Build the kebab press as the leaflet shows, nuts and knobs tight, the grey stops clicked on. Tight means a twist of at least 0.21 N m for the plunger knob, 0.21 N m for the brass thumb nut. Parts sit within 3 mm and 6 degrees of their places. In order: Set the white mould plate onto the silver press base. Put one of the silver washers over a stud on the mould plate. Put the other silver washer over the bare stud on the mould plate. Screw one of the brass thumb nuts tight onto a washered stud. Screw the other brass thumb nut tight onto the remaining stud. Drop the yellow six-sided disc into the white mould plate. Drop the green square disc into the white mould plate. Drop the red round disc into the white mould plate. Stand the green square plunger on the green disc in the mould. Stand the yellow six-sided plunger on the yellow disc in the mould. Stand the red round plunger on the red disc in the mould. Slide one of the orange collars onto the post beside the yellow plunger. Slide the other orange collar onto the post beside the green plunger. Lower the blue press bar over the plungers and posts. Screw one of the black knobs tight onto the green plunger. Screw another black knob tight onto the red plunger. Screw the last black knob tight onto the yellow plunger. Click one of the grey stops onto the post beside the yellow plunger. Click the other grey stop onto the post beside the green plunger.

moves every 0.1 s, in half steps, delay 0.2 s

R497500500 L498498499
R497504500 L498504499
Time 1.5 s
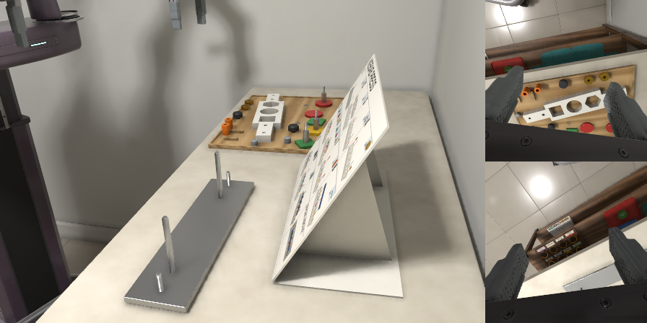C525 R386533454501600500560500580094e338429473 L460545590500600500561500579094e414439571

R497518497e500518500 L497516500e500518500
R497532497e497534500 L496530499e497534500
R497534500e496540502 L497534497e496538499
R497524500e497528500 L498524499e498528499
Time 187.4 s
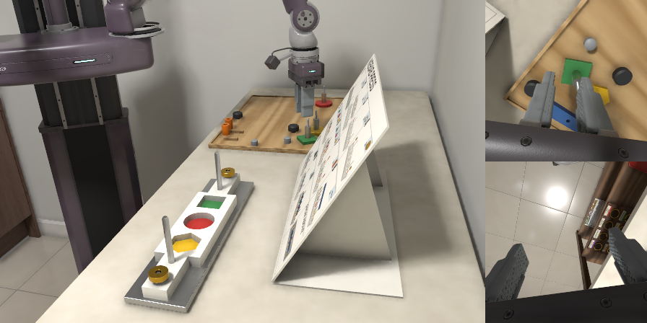C525 R378540435500600499598500522094e353437481 L535592513501600500475500597028e501473515

L512498532
L510498525
L505498512
hold
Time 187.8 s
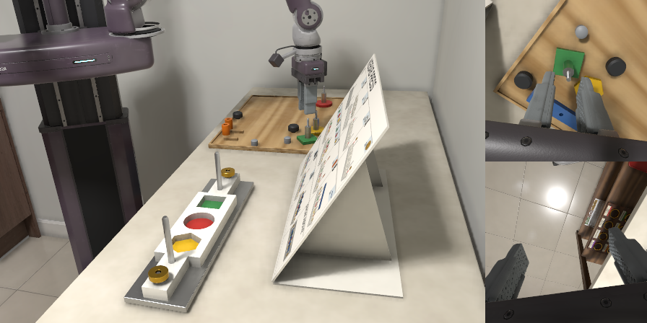C525 R379540435500600499598500522094e353437481 L538592519501600500475500597028e502474518

L497498500
hold
hold
L499504502
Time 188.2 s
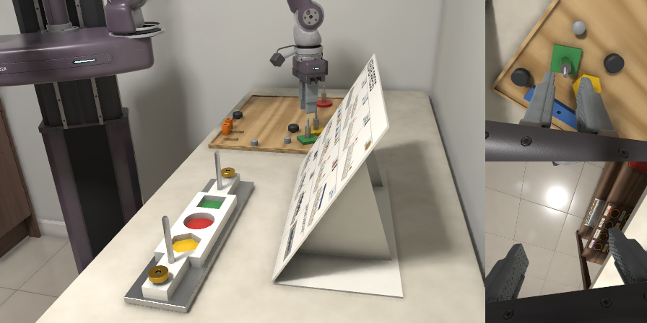C525 R378540435500600499598500522094e353437481 L538592520501600500475500597028e503474519

L498514499
L498528499
L498538499
L497546500
L497548500
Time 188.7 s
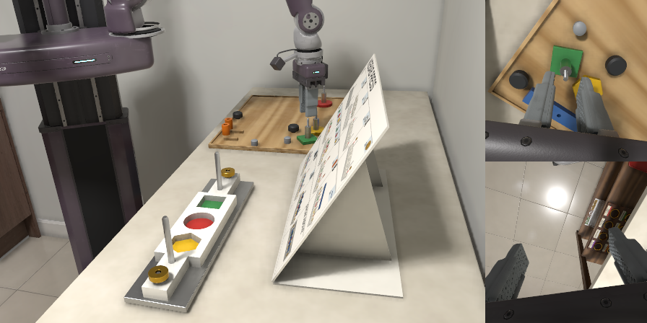C525 R378540435500600499598500522094e353437481 L538595520501600500475500597028e504477519

L497542500498498499500
L497534500
L497520500
L500510500
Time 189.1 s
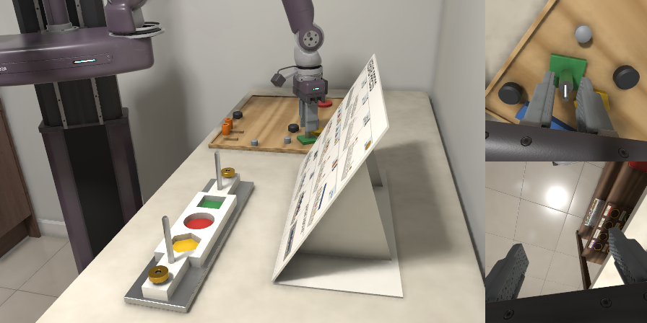C525 R379540435500600499598500522094e353437481 L538605520500600500475500597028e507485519

hold
L497500500
L497498500
L497498500500500500472
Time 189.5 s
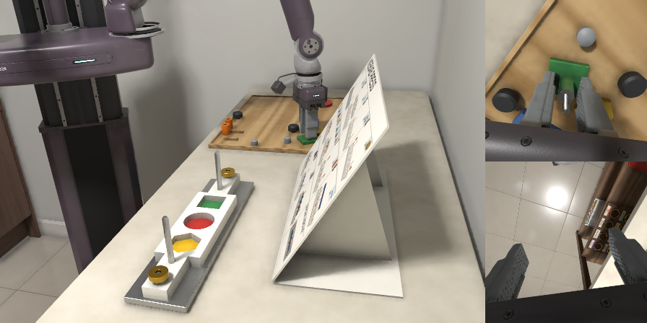C525 R378540435500600499598500522094e353437481 L538609520501600500474501597028e508488519

hold
hold
hold
hold
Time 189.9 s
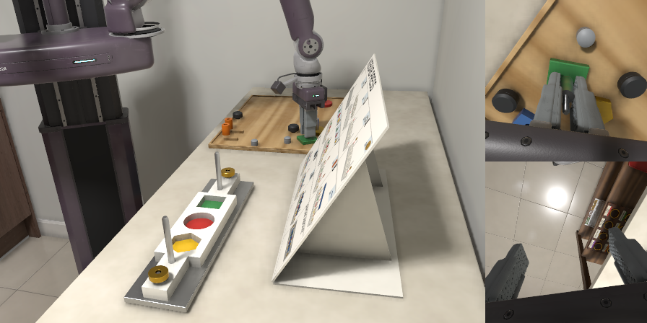C525 R378540435500600499598500522094e353437481 L538609520501600500474501597015e508488519

hold
L497486500
L498472499
L504454490500502500500
L507440477500504500500
L507430453500506500500
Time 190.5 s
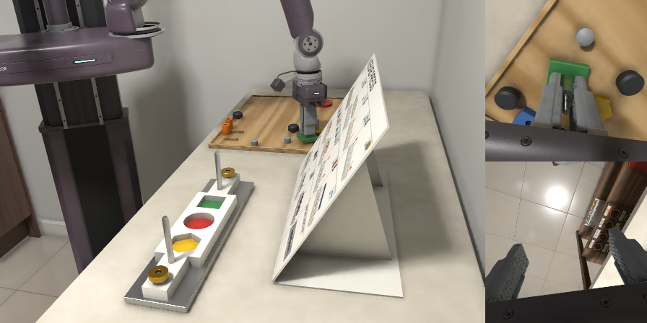C525 R379540435500600499598500522094e353437481 L538606520501600500474501597015e507486519

L504428429500510500500
L493434411500512500500
L481442403499514502500
L468454400499514502500
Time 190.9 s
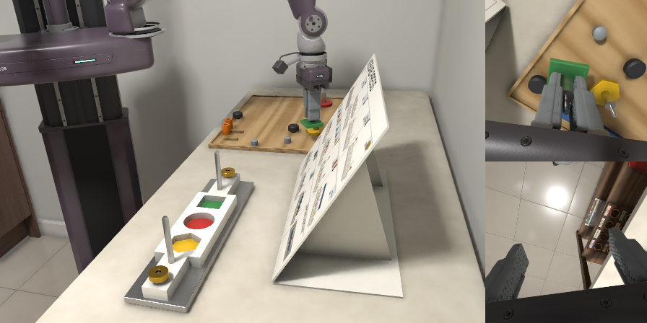C525 R378540435500600499598500522094e353437481 L540593510501600500479500598015e503476513

L458462399499516502500
L450472400499516502500
L444480400499516502500
L437488402499516502500
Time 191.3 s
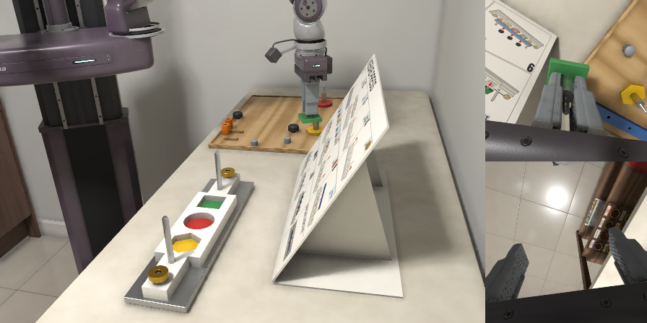C525 R379540435500600499598500522094e353437481 L534583490501600500489500599015e496468500

L434492405499518502500
L430498407499518502500
L428504410497518500500
L424512414497518500500
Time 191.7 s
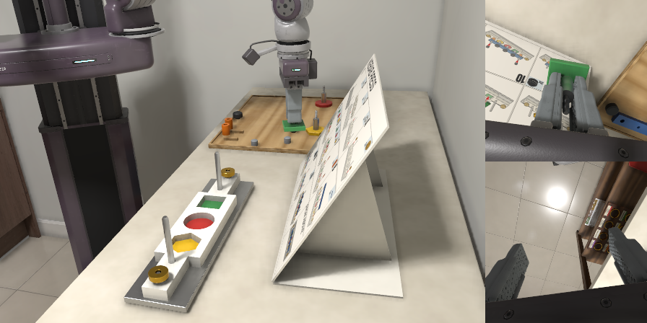C525 R379540435500600499598500522094e353437481 L522580469501600500501500600015e488465488

L421518417500516500500
L416528423500516500500
L413536429499514502500
L413544442497514500500
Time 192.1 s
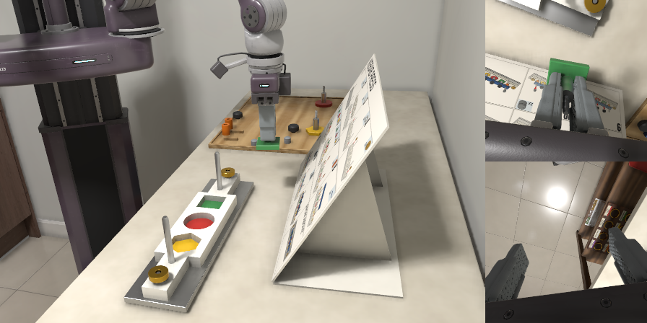C525 R379540435500600499598500522094e353437481 L507582450501600500513500599015e480466476

L415550454497514500500
L426554472499510502500
L440550487499508502500
L457538497
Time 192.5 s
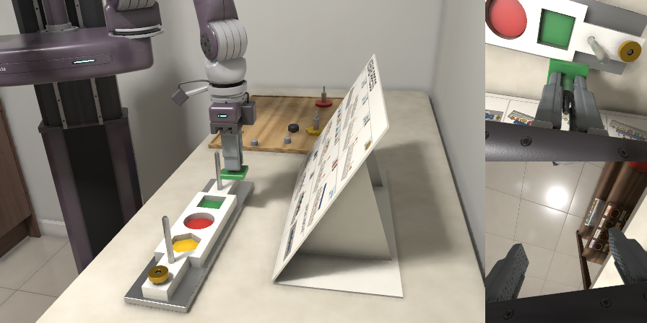C525 R378540435500600499598500522094e353437481 L490592437501600500523500597015e471472464

L473526503
L486512504
hold
L499498502500502500500
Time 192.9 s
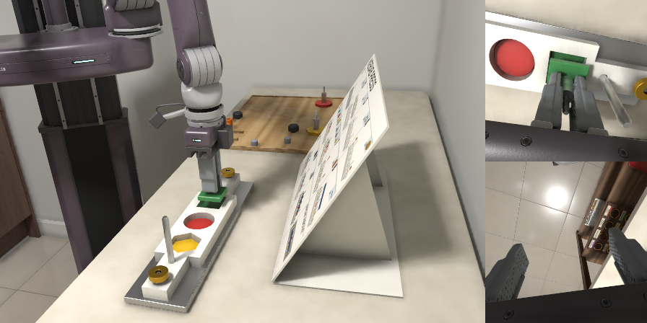C525 R378540435500600499598500522094e353437481 L480600435501600500527500596015e468478459

hold
hold
L499502502
L498506499
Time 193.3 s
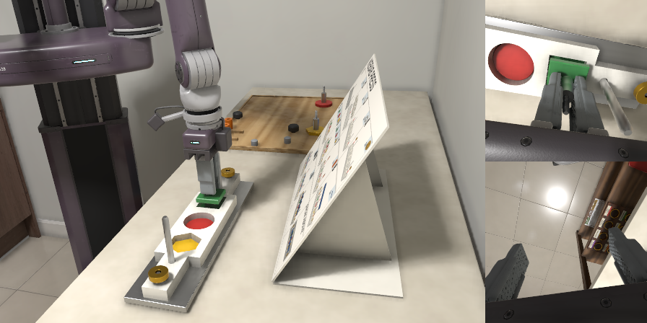C525 R378540435500600500598500522094e353437481 L480601436501600499527500596015e468478459

L498510499
L499510502
L499510502
L499506502
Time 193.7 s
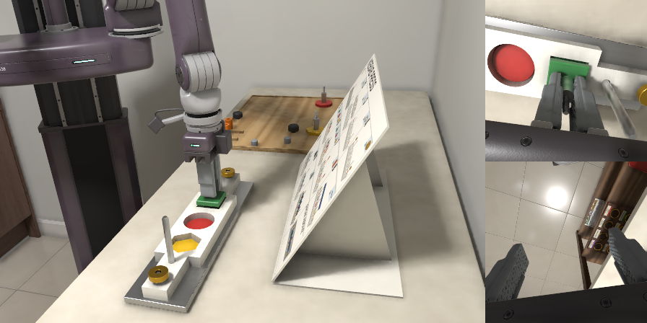C525 R378540435500600500598500522094e353437481 L480602435501600500527500596015e468480458

hold
hold
L499498502
hold
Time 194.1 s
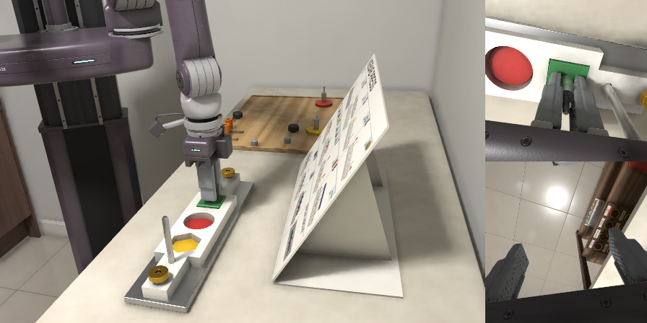C525 R378540435500600500598500522094e353437481 L480604435501600499527500596015e468481458

hold
L499500502
L499504502
L499506502
L499506502500500500510
L499504502
hold
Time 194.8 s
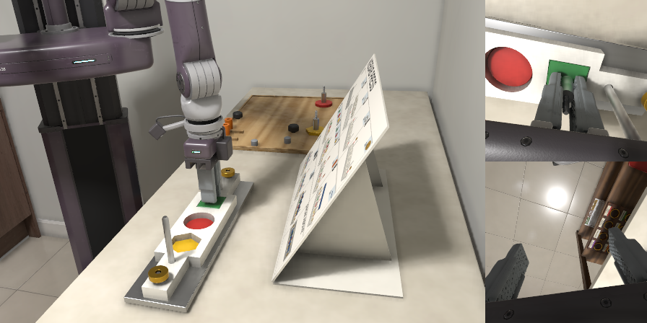C525 R378540435500600500598500522094e353437481 L480605435501600499527500596015e468482457

hold
hold
hold
L499486502
L499474502
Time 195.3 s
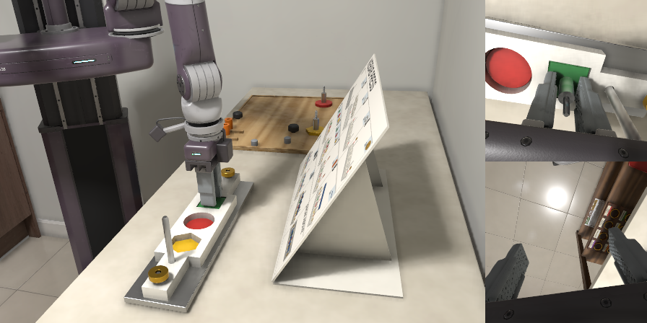C525 R378540435500600500598500522094e353437481 L480606435501600500527500596025e468483457

L499454502
L503440503
L526438513500498500500
L553446525500496500503
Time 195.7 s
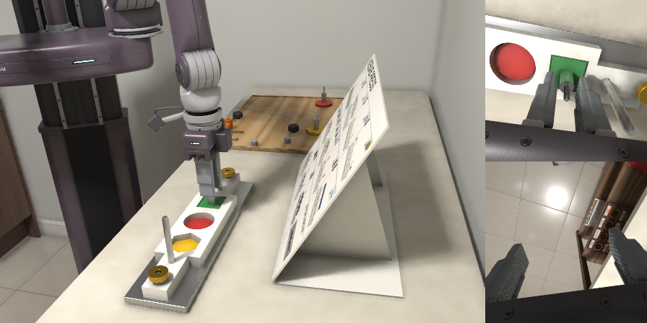C525 R378540435500600500598500522094e353437481 L480599435501600499527500596025e467479459

L574464544500494500500
L582480561502492501500
L583492573502490501500
L579496580500490500500
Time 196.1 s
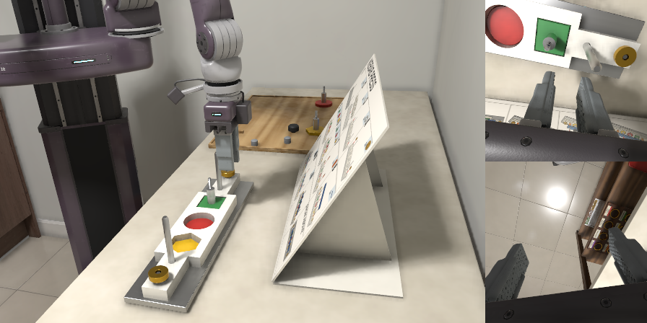C525 R378540435500600500598500522094e353437481 L492590442500600499524501597028e472470466

L573498583501488498500
L571498586501488498500
L568500589501488498500
L565502592501488498500
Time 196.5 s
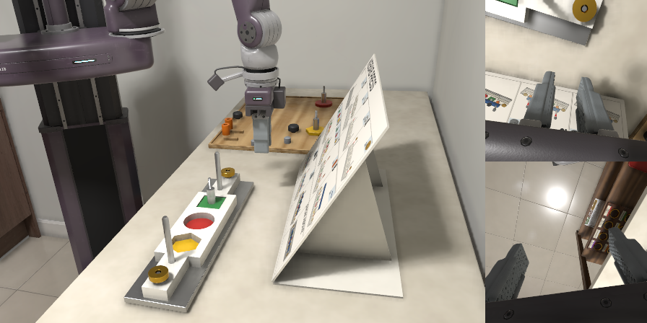C525 R379540435500600500598500522094e353437481 L508589458500600499517501599028e483469477

L563502595501486498500
L560502595501486498500
L556504597501488498500
L554504599501488498500
